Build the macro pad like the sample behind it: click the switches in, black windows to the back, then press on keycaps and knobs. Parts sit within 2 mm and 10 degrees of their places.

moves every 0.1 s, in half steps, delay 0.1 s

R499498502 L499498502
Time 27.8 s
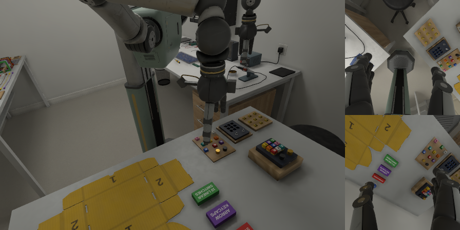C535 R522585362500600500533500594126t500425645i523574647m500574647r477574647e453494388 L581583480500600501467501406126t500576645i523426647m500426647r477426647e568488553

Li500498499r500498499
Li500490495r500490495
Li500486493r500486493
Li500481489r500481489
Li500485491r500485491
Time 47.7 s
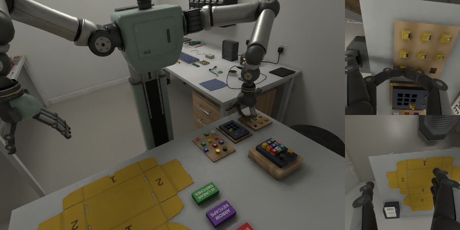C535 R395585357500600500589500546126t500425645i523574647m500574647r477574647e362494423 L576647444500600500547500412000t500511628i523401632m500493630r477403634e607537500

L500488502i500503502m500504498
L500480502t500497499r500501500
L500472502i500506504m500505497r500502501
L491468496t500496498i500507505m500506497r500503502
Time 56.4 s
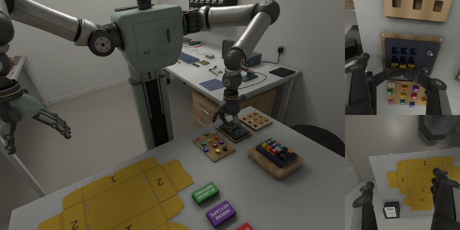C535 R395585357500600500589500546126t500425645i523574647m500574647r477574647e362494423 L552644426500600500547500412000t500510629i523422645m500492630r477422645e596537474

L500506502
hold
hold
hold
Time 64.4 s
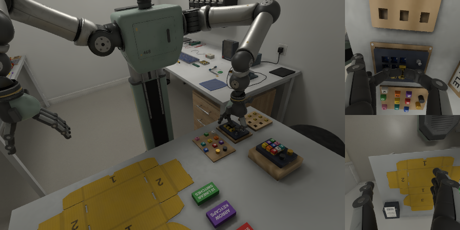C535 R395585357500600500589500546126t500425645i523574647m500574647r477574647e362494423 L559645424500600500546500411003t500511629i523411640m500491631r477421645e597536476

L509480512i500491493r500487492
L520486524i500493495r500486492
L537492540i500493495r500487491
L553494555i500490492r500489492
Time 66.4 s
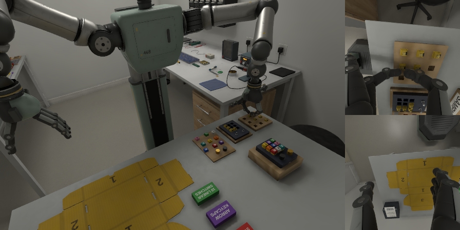C535 R395585357500600500589500546126t500425645i523574647m500574647r477574647e362494423 L584645448500600500547500412004t500512629i523400631m500490631r477398630e609537507

hold
L500502502
L500500502
hold
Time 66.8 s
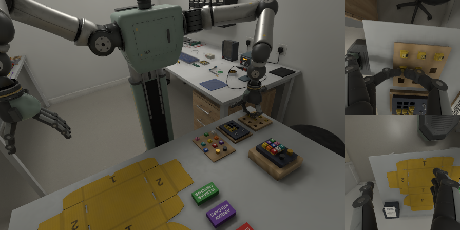C535 R395585357500600500589500546126t500425645i523574647m500574647r477574647e362494423 L584647448500600500547500412003t500511629i523400631m500491630r477398630e609538507

Lt500499500i500497498m500501500
Lt500496500m500505500
hold
Lt500501500m500500501
Lt500499499i500501501m500503498
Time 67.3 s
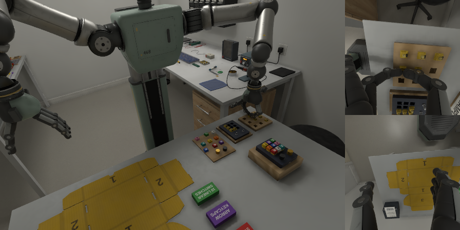C535 R395585357500600500589500546126t500425645i523574647m500574647r477574647e362494423 L584647448500600500547500412000t500510629i523398629m500492631r477398630e609537507

Lt500498498i500505504m500505497r500502502
Lt500497498i500506505r500504503
L500494502i500506505r500504504
L500486502i500506505
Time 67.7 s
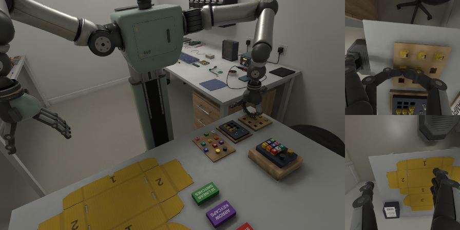C535 R395585357500600500589500546126t500425645i523574647m500574647r477574647e362494423 L584647448500600500547500412000t500510629i523402633m500492630r477401633e609537507

L500476502t500496498i500506504m500506497r500505504
L498468500
L486470495t500495497i500504502m500507496r500505504
L474476488t500494497i500506504m500508495r500504503
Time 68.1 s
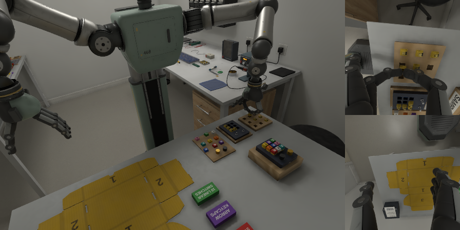C535 R395585357500600499589500546126t500425645i523574647m500574647r477574647e362494423 L583642448500600500547500412000t500510629i523409638m500493631r477406636e609535508

L455480476i500507504m500509494
L438486468t500494496i500507504m500510494
L427490463i500506503r500502502
L422494460i500506503r500503502
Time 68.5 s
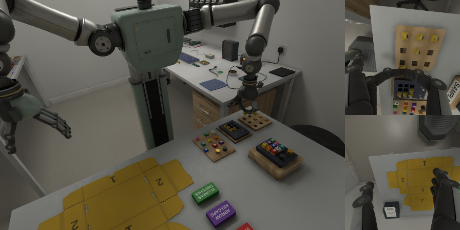C535 R395585357500600499589500546126t500425645i523574647m500574647r477574647e362494423 L573638442500600500547500412000t500510629i523417642m500493631r477409639e606534497

L424498459
L434502465
L448504474
L465510484e482502461
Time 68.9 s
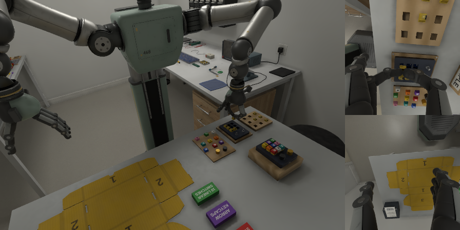C535 R395585357500600500589500546126t500425645i523574647m500574647r477574647e362494423 L559638435500600500547500412000t500510629i523421645m500493631r477414642e602534485

L484518492
L496524499
L501520504
L503510503
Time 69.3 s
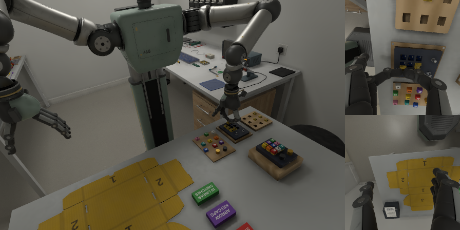C535 R394585357500600500589500546126t500425645i523574647m500574647r477574647e362494423 L554642432500600500547500412000t500510629i523421645m500493631r477414642e599536479

hold
hold
hold
L500500502
L501502504500502500500
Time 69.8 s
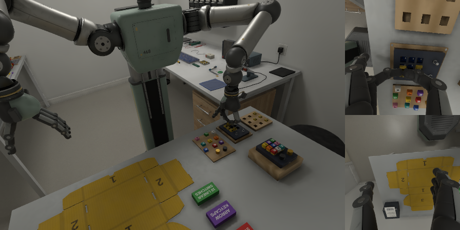C535 R395585357500600500589500546126t500425645i523574647m500574647r477574647e362494423 L554643432500600500547500412000t500510629i523421645m500493631r477414642e599537479

L501506504
L500508502
L500506502
hold
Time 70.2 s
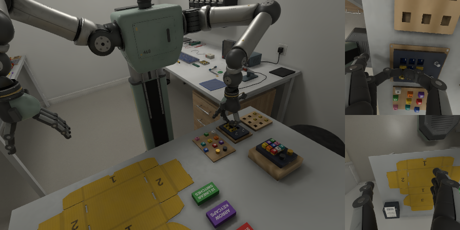C535 R395585357500600500589500546126t500425645i523574647m500574647r477574647e362494423 L554645432500600500546500411000t500510629i523421645m500492631r477414642e599537479

hold
Lt500497498m500505497r500499499
Lt500499500m500501500r500499500
Lt500501500m500499500
Lr500499499
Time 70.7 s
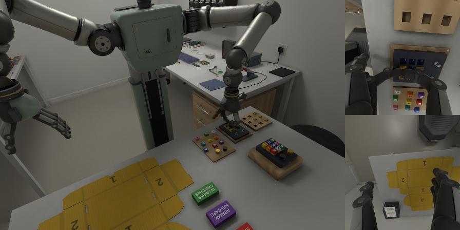C535 R395585357500600500589500546126t500425645i523574647m500574647r477574647e362494423 L554645432500600500546500411000t500510629i523421645m500492631r477415643e599538479

Lt500502500m500498500
Lt500501500i500493497m500498500r500495497
L500494502i500486492r500489493
L500484502i500482489r500489492
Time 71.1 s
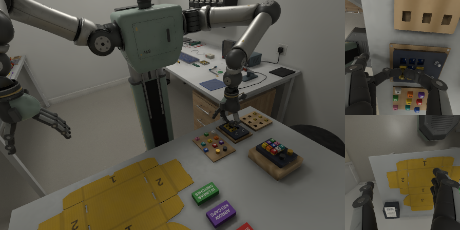C535 R395585357500600500589500546126t500425645i523574647m500574647r477574647e362494423 L554645432500600500546500411003t500511629i523417643m500491631r477411640e599538479

L509478504i500485489r500491493
L521482509i500490492r500493494
L541490515r500493494
L562494518i500498498r500496496
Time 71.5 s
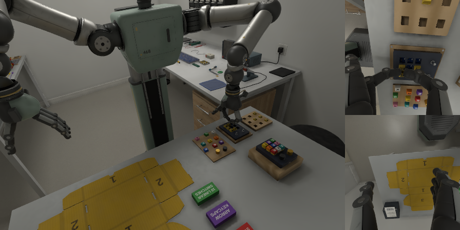C535 R394585357500600500589500546126t500425645i523574647m500574647r477574647e362494423 L557641433500600500546500411004t500511629i523403634m500490631r477402633e601536483

L580496521r500496496
L589498525r500496496e521492559
L587502526r500496496
L580504523
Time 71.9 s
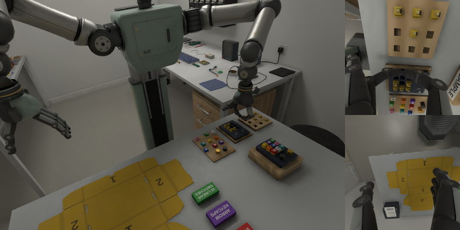C535 R395585357500600500589500546126t500425645i523574647m500574647r477574647e362494423 L572641437500600500546500411004t500511629i523404635m500490631r477401633e605535493

L568508518
L551512514
L529514509r500496496
L512512505500498498500
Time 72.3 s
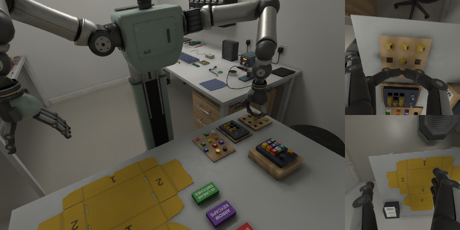C535 R395585357500600499589500546126t500425645i523574647m500574647r477574647e362494423 L586643440499600500546500411004t500511629i523404635m500490631r477402633e608536502

L500508502
Lr500496496
hold
hold
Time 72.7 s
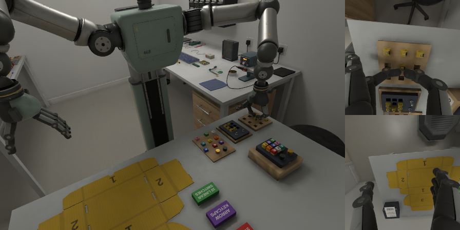C535 R395585357500600500589500546126t500425645i523574647m500574647r477574647e362494423 L588645440500600500547500412004t500511629i523404635m500490631r477402633e608537502

L499508502
L499516502500502500500r500496496
L500512502
Lr500494494
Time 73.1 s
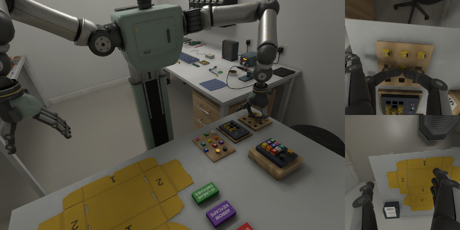C535 R395585357500600499589500546126t500425645i523574647m500574647r477574647e362494423 L588647441500600500546500411003t500511629i523404635m500490630r477402633e608538501

hold
hold
Lt500497500i500493494m500503500r500496496
Lt500496500m500505500
Lt500496500
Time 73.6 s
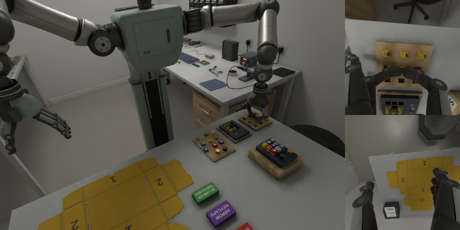C535 R395585357500600500589500546126t500425645i523574647m500574647r477574647e362494423 L588647440500600500546500411001t500510629i523402634m500492630r477401632e608538501

Lt500500499m500502499r500496497
Lt500498498i500500499m500505497r500498498
Li500502501r500501500
L500498502t500496498i500502502m500505497r500503503
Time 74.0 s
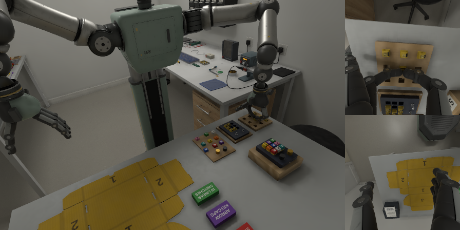C535 R395585357500600500589500546126t500425645i523574647m500574647r477574647e362494423 L588647441500600500546500411000t500510629i523401633m500492630r477400631e608538501

L499490502i500501501m500506497r500506505
L499480502t500495497i500501501m500507496r500506505
L500472502i500502502r500506505
L494470500t500494497i500503502m500508495r500505503
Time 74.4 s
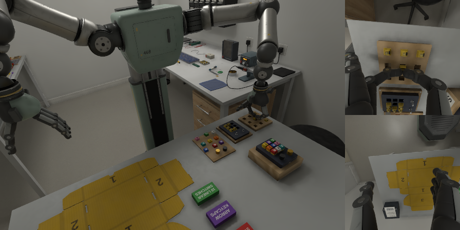C535 R395585357500600500589500546126t500425645i523574647m500574647r477574647e362494423 L588644441500600500546500411000t500510629i523405636m500492630r477407637e608537502

L480472495i500503502m500509495
L461476485t500494496i500504503m500510494r500503502
L443484477i500506504r500506504e486484454
L427488473
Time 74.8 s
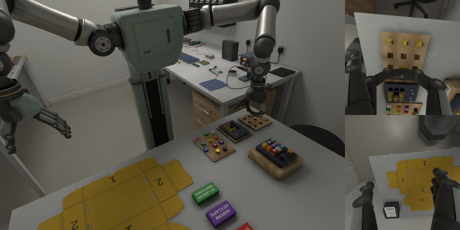C535 R395585357500600499589500546126t500425645i523574647m500574647r477574647e362494423 L582639438500600500546500411000t500510629i523409638m500492631r477411639e607535501

L420492468i500502501
L418496469i500502501
L422500470500498502500i500503501
L436504475
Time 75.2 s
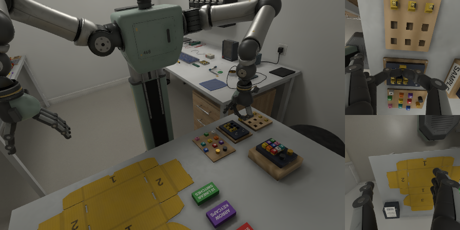C535 R395585357500600500589500546126t500425645i523574647m500574647r477574647e362494423 L563638431500600500547500412000t500510629i523414642m500492631r477416643e601533484

L454506482i500504502
L473512492i500505503
L489520499
L499522502
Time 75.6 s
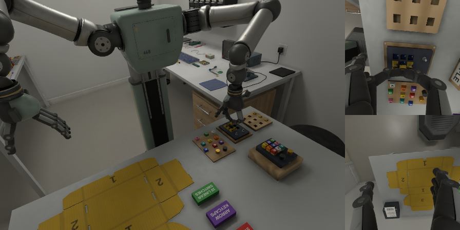C535 R394585357500600500589500546126t500425645i523574647m500574647r477574647e362494423 L556641428500600501547501412000t500510629i523419644m500492631r477416643e598536478

L503516503
L502506501
hold
hold
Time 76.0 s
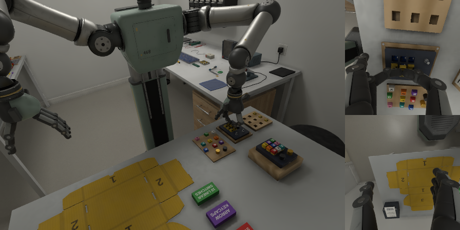C535 R395585357500600500589500546126t500425645i523574647m500574647r477574647e362494423 L556643428500600500547500412000t500510629i523421645m500492631r477416643e598537478

hold
L501502504
L501504504
L501506504
L500508502
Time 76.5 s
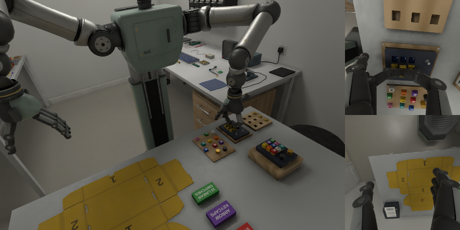C535 R395585357500600500589500546126t500425645i523574647m500574647r477574647e362494423 L556644428500600500547501412000t500510629i523421645m500492631r477416643e598538478

L500506502
hold
hold
hold
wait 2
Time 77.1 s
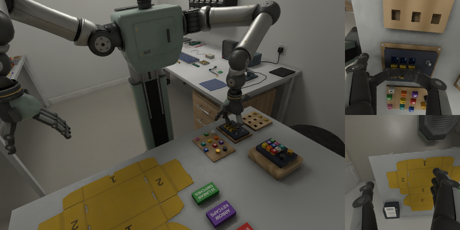C535 R395585357500600500589500546126t500425645i523574647m500574647r477574647e362494423 L556645428500600500547500412000t500510629i523421645m500492631r477416643e598538478

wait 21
Lt500496498m500506497
Lt500499500m500501500
Lt500501500m500499500
hold
Lt500502500m500498500
hold
L500496502
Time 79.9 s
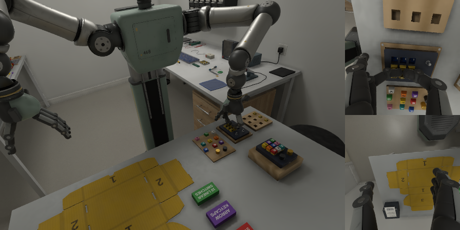C535 R395585357500600500589500546126t500425645i523574647m500574647r477574647e362494423 L556645428500600500547500412001t500510629i523421645m500492630r477416643e598538478

L500488502t500502501m500498501
L505480503i500496498r500497498e501486504
L516482506i500488493r500490493e505484511
L533488510i500484490r500486490e512488522
